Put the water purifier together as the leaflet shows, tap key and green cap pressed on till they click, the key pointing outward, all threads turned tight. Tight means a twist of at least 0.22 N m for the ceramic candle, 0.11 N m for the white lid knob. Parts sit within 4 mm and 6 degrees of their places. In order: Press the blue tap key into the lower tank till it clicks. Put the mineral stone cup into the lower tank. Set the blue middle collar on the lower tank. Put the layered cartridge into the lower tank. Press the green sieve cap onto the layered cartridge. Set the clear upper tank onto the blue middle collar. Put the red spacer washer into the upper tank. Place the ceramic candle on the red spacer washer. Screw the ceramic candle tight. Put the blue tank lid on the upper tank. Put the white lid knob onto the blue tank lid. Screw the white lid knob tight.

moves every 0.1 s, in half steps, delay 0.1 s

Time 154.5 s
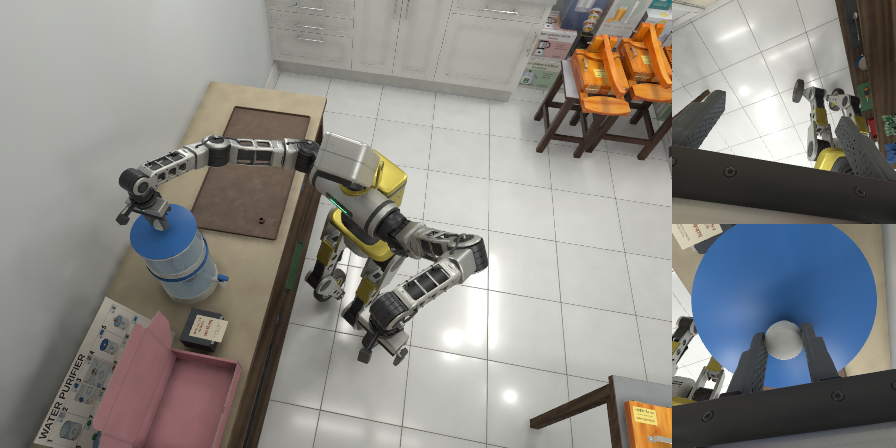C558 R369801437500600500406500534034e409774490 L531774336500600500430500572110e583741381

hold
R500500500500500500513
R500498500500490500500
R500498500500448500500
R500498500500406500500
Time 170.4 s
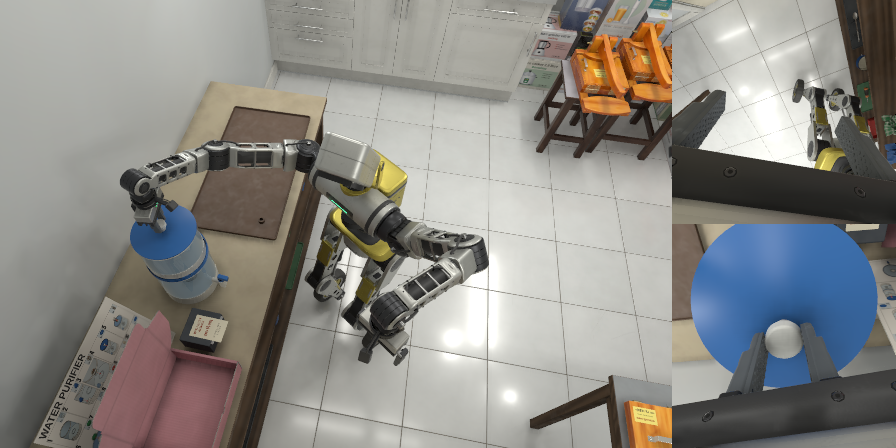C558 R369802437499600500486500401034e408779488 L531774336500600500430500572110e583741381

R496514500499594498500
R496514500500594500500
R496514502500594500500
R498514501500592500500
R498514501500588500500
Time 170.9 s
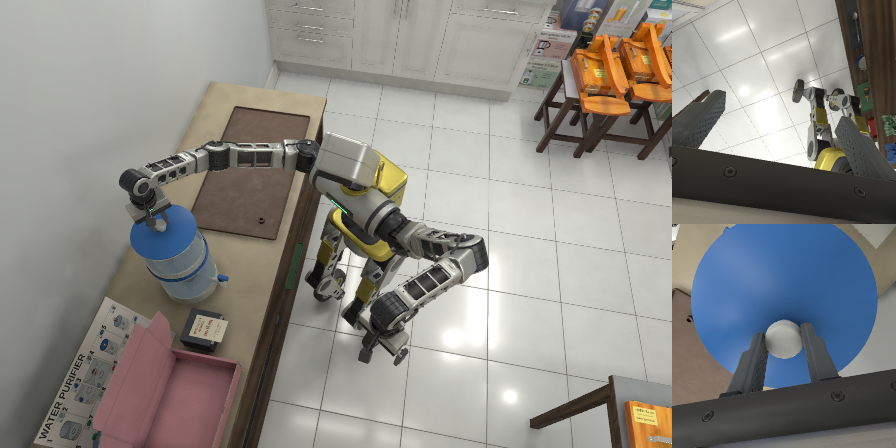C558 R369802437500600500416500446034e409778488 L531774336500600500430500572110e583741381

R496514500500580500500
R496514500500570500500
R498514501500556500500
R496514502502546499500
R496514502502536499500
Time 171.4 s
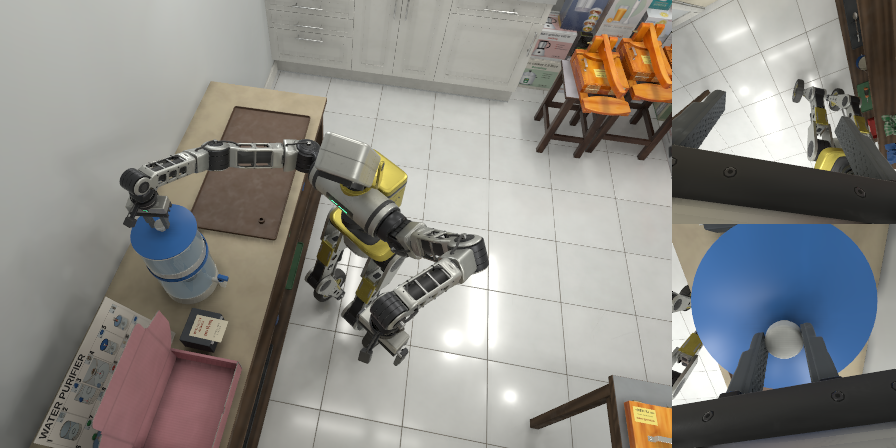C558 R369802437500600499400500509034e408779488 L531774336500600500430500572110e583741381

R496514502502530499500
R496514502502522499500
R498514501502516499500
hold
hold
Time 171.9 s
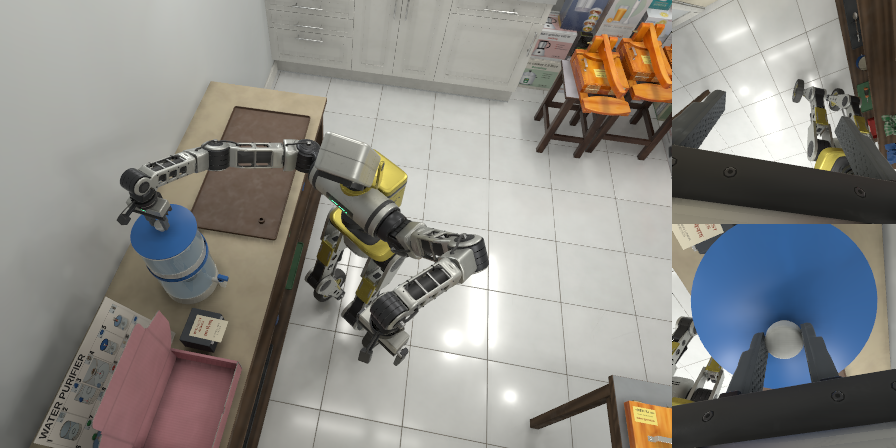C558 R369802437500600499405500531034e408779488 L531774336500600500430500572110e583741381

hold
R497502499500502500500
R496504500502504499531e503490503
Re503490503
hold
R500498500
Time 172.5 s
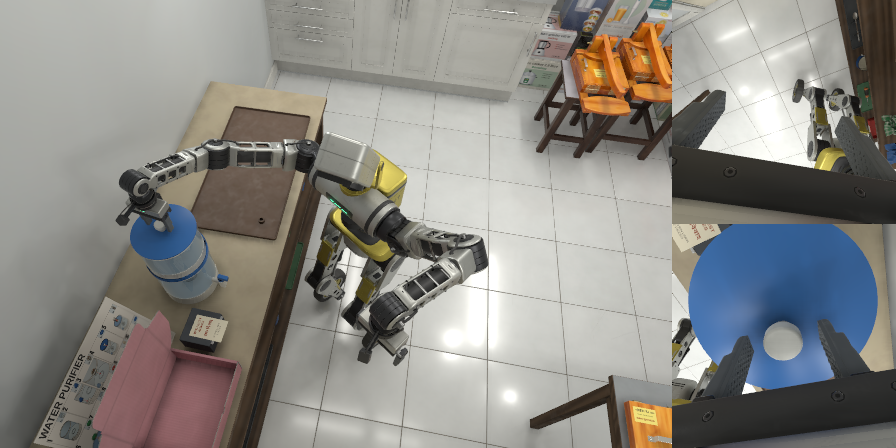C558 R369802437500600500406500533065e409777489 L531774336500600500430500572110e583741381

R500494500
R500476500e508478494
R503456501e515458494
R519438509e517444510
R532434519e518442527
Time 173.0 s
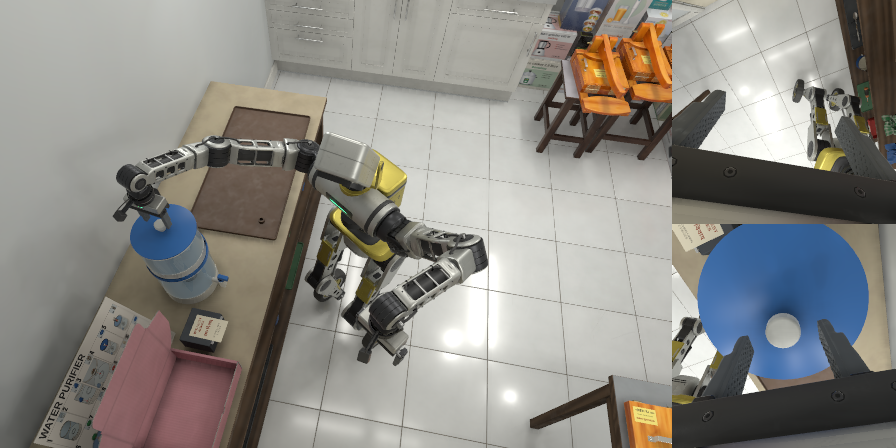C558 R369796437500600500406500533065e410773487 L531774336500600500430500572110e583741381

R534456523e511460536
R528482519
R523498514
R524496511500498500500e503484533
R527496512e521454539
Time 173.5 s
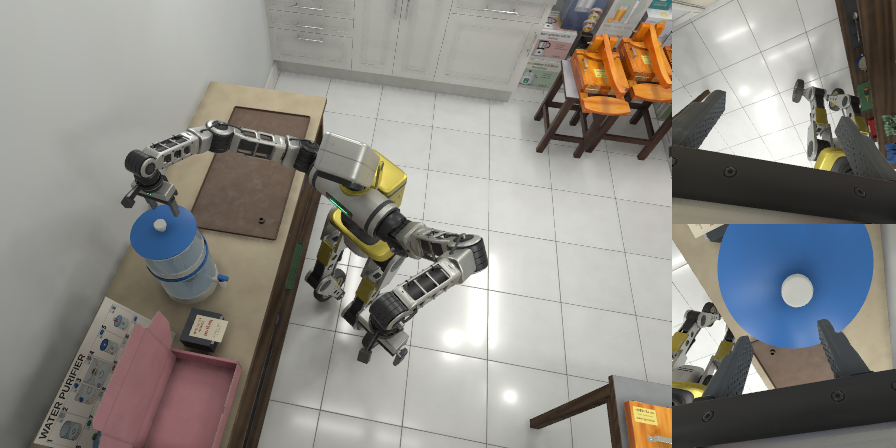C558 R377788442500600500406500533065e412764496 L531774336500600500430500572110e583741381

R527496517e530444539
R525498518499502498500e530450535
R534496523e539444540
R548496530e550436546
R554494534e555442546
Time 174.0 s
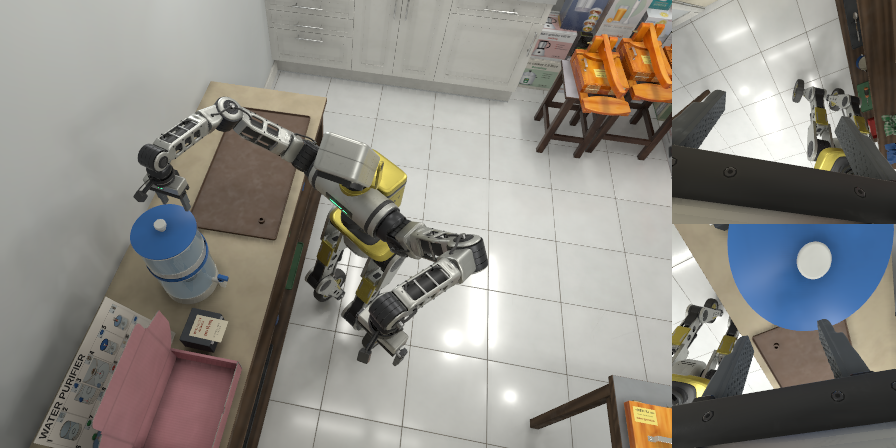C558 R387787448500600500406500533065e423747509 L531774336500600500430500572110e583740381

R545496529e544460536
R530498520e529478522
R513498510e513490510
hold
R500500500
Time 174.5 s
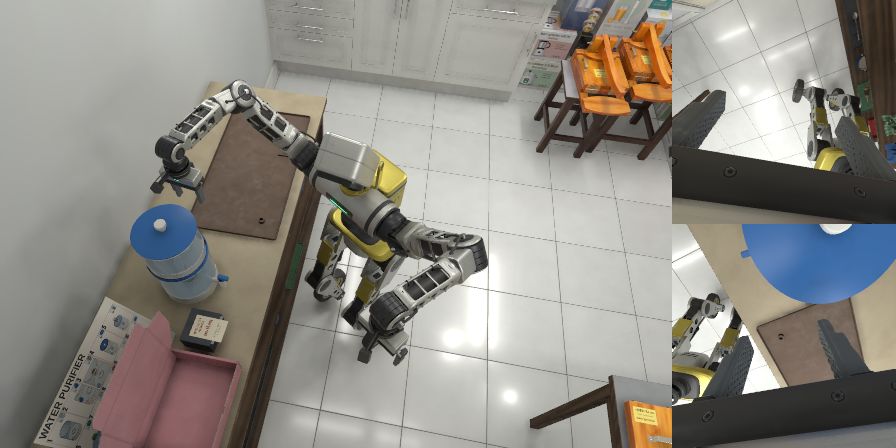C558 R394786452500600500406500533065e429741514 L531774336500600500430500572110e583741381

hold
hold
hold
hold
hold
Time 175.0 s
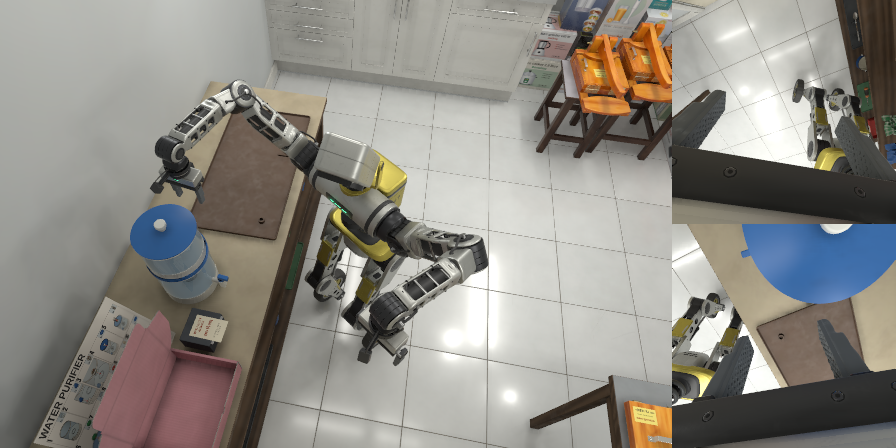C558 R394786452500600500406500533065e429741514 L531774336500600500430500572110e583741381

hold
hold
hold
hold
hold
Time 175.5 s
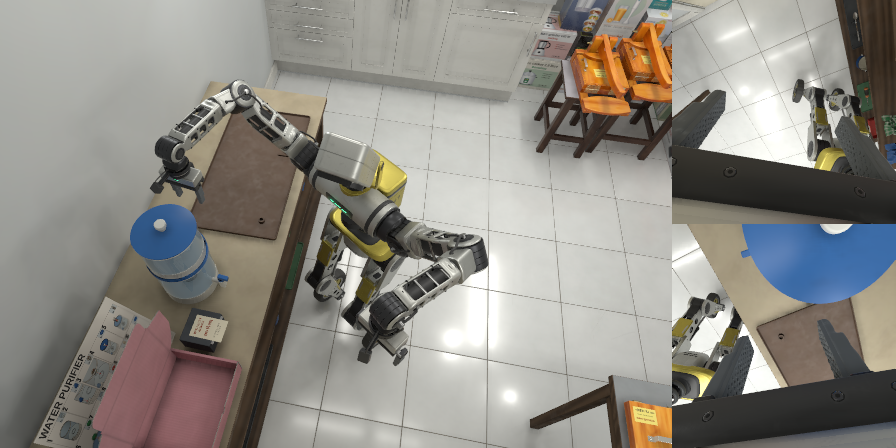C558 R394786452500600500406500533065e429741514 L531774336500600500430500572110e583741381

done
